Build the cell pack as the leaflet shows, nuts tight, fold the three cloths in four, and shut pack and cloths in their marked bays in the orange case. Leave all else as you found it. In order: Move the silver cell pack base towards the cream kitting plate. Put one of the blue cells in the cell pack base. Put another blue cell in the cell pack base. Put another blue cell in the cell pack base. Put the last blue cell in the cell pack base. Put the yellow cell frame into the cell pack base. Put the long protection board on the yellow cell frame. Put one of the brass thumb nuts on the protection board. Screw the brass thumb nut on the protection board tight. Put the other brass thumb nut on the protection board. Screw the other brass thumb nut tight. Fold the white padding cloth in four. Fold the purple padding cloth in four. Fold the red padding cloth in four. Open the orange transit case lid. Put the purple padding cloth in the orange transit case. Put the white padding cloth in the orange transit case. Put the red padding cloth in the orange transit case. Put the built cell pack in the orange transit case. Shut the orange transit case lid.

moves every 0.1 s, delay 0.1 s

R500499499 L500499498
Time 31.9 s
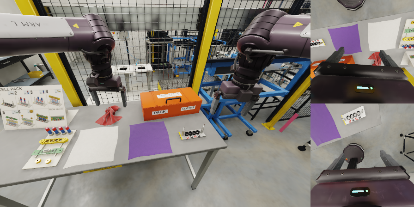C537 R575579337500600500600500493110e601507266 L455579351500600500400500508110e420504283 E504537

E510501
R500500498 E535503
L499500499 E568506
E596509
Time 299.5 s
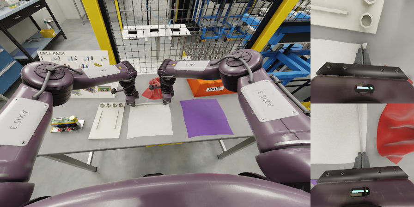C553 R519657367499600500493500600003e562551316 L467656364500600500493500600003e435553304 E494553

R501488493504500500500 L500488493504500501500
R501485491504500500500 L500485491504500500500
R501485490505500500500 L500485490505500500500
R500485490505500500500 L500486489505500501500
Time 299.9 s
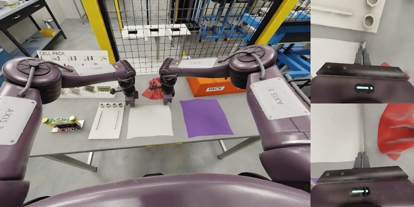C553 R520652365499600505493495600003e568548315 L467652361499600505493495600003e429549303 E494553

R501487488504500501500 L500487489505500501500
R501487487505500501500 L500488488504500500500
R501488487505500500500 L501488487504500500500
R501488486505500500500 L501489485504500501500
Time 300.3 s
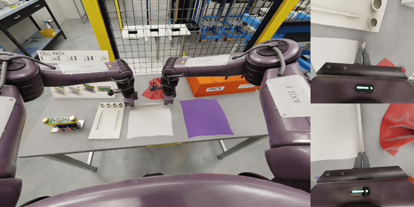C553 R520646359498599514493486599003e577542313 L468646356499599514493486599003e420543299 E494553

R501490485504500500500 L500490485505500501500
R501491485504500500500 L500491485505500500500
R501492484505500500500 L501492485504500500500
R501493484505500501500e508494496 L501492484504500501500e494493496
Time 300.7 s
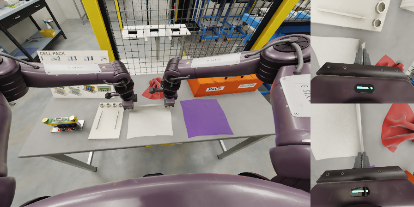C553 R520642354498598520493480598003e581540311 L468642351498598520493480598003e415541297 E494553

R501493484504500501500 L501493484504500501500e495493496
R502495483504500500500 L501495483505500501500
R502496483505500500500 L500496483505500501500
R501497483505500500500 L500497483504500500500
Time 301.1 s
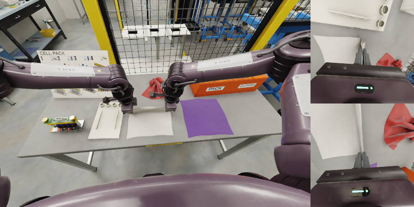C553 R520639347497596527493473596003e585538309 L468639344497596527494473596003e412538295 E494553

R501498483504500500500 L501498483504500500500
R501500483504500501500 L501500482505500501500
R501501483505500501500 L501501482505500501500
R502502482505500500500 L501502483504500501500
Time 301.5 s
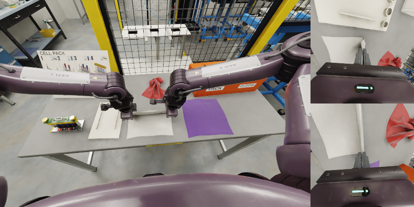C553 R521638340496594534493466594003e588538308 L469638337497594534494466594003e409538294 E494553

R501503483505500500500 L500503483504500501500
R501505484505500500500e497502502 L500504483505500501500e503501502
R501506484505500500500e497502502 L501506484505500500500
R501507484505500501500e495505503 L501507485505500500500
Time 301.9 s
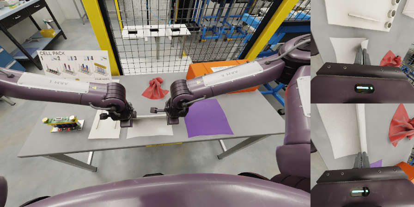C553 R522641333496591542494458591003e588539309 L469640329496591541494459591003e409539294 E494553

R501509484505500501500 L501508485505500501500
R501510486505500500500 L501509485505500501500
R501510488505500500500 L501510486506500501500
R501511488505500500500 L500511488506500501500
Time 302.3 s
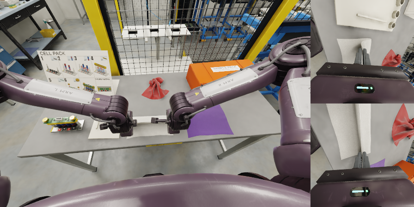C553 R522645327495587549494451587003e585543311 L470644323495587548494452587003e411542296 E494553

R501512489505500500500 L500512489505500501500
R501512491505500500500 L500512490505499500500
R501509493505500501500 L500510492504500500500
R500506495 L500507494503500501500
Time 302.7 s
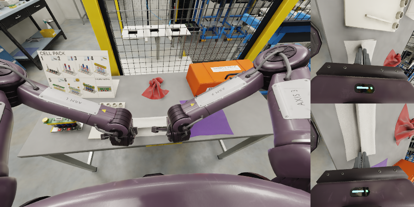C553 R522650323495584554494445584003e582547312 L470649319495584554494445584003e414547298 E494553

R500504496501500500500 L500504496
L500502498501500500500
hold
R500499499
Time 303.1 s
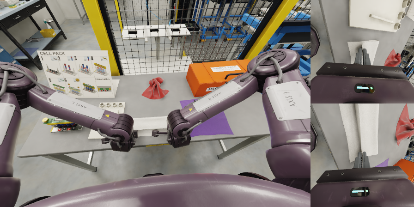C553 R522652322494582557495443582003e580550313 L470651318495582557495443582003e416549299 E494553

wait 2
L500499498
R500499498
R499499497 L499499497
L499499496
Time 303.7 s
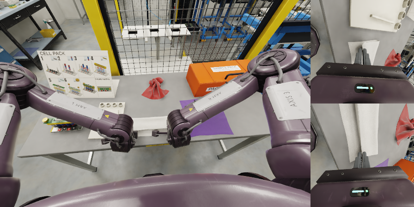C553 R522652322494582557494443582003e581549313 L470652318495582557495443582003e416549299 E494553

R499500497 L499500496
Le502498501
hold
hold
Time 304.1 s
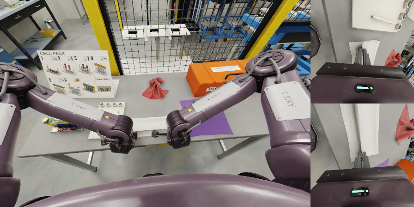C553 R522652321494582557494443582003e580550313 L470652317495582557495443582003e416549299 E494553

hold
R500499499501501500531 L500499499500500500531
hold
hold
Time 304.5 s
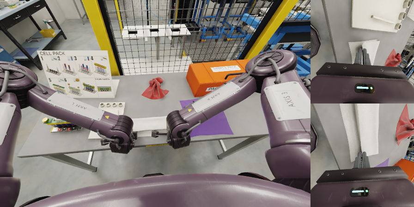C553 R522652321494582557495443582003e579551313 L470652317495582557495443582003e416549299 E494553

hold
hold
hold
hold
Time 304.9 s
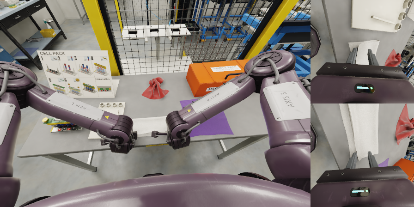C553 R522652321494582557495443582034e579551313 L469652317495582557495443582034e416549299 E494553

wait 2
R499499498499500500500 L501499498499500500500
R499499498497500499500 L501499498497500500500
R499499498494500499500 L501499498495500500500
R498499498492500499500e505491497 L502499499493500499500
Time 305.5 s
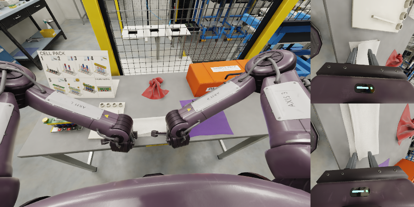C553 R522652321495585553495447584034e580550313 L470652316495585553495447584034e415548299 E494553

R497499497490499499500 L504499498490500499500
R497499496489500499500 L504499497488500499500
R498499496488500499500 L504499497488500499500
R497499497488500499500 L504499498488500499500
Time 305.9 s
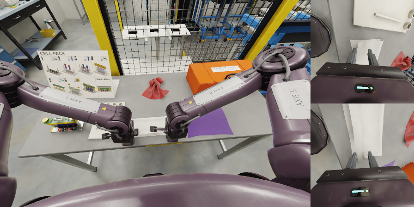C553 R521652320496591541494459591034e582547312 L471652316496591540494460591034e413546298 E494553

R497499497488500499500 L504499497488500498500
R498498497488500499500 L504498497488500498500
R498498497488500499500e499496500 L503498497488500499500
R497498497488500499500 L504498497488500499500
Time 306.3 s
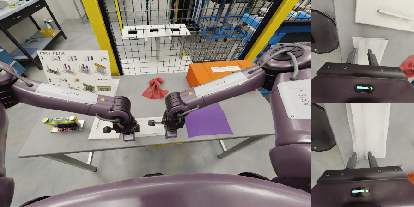C553 R520651319498597523493477597034e584546311 L473651315498597523494477597034e411545296 E494553

R497499496488500499500 L504499497488500499500
R498499496489500499500 L504499498489500499500e504499502
R498500497491500499500 L503500498491500499500e504499502
R499501497493500499500 L502501498493500499500
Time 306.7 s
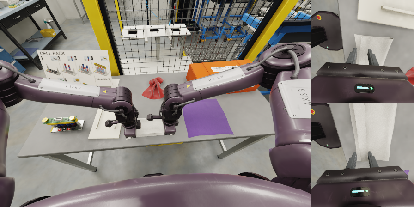C553 R518651318499600504493496600034e583545311 L475651314500600504493496600034e413544297 E494553

R500503498496500499500 L501503498
R500505499498500500500 L500505498498500500500
R500506499 L500506498
R500505499 L500505499
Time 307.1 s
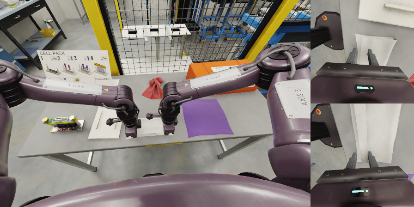C553 R518653317500600500493500600034e582546312 L475652314500600500493500600034e413546297 E494553

R500505499 L500505500
R500504499 L500504499
R500503499 L500503499
hold
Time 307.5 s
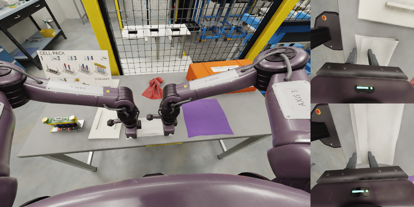C553 R518655317500600500493500600034e582548312 L475655314500600500493500600034e414547298 E494553

R500500499 L500500499
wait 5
L499499498
hold
L500500499
hold
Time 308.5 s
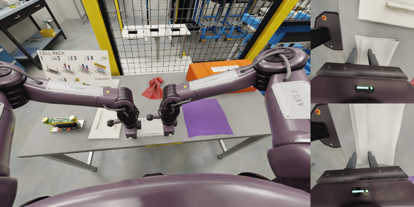C553 R518655317500600500493500600034e582548312 L475655314500600500493500600034e414547298 E494553

hold
R500500498 L500499498
R500500497 L500499497
R500499495 L500499496
R501499494 L501499494
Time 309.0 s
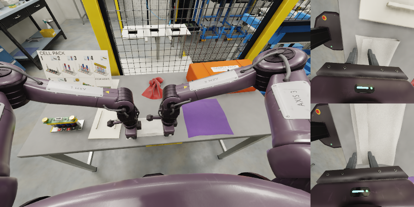C553 R518655317500600500493500600034e581548312 L475655313500600500493500600034e413548298 E494553

R501499493 L501499492
R501499491 L501500492
R500499492 L500500493
R500500494e497497501 L500499494
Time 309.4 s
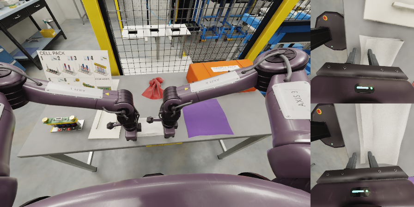C553 R518655314500600500493500600034e582548312 L475655310500600500493500600034e413548297 E494553

R500500495e497496501 L500499495
R500499497e500501500 L501500496
Re499502500
R501499498
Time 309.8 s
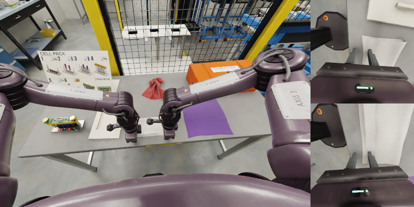C553 R518656312500600500493500600034e582548312 L475656309500600500493500600034e413548298 E494553

hold
hold
R500498500 L500498499
R500497501 L500496500
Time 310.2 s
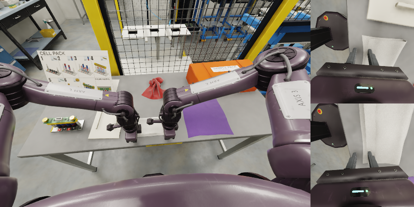C553 R518655312500600500493500600034e582548312 L475655309500600500493500600034e413548297 E494553

R500495502 L499495502
R499494504 L499494504
R499495507 L499495507
R499496510 L499496509
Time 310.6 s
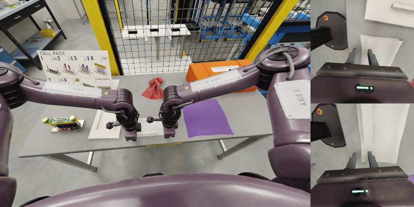C553 R518653314500600500493500600034e582547312 L475653311500600500493500600034e413547297 E494553

R499498510 L499499510
R499501509 L499501509
R499503506 L499503506
R499503504 L499503503
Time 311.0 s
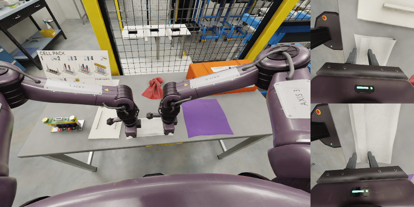C553 R518653319500600500493500600034e582546312 L475653315500600500493500600034e413547297 E494553

R500503501 L500503500
R500502499 L500502500
hold
hold
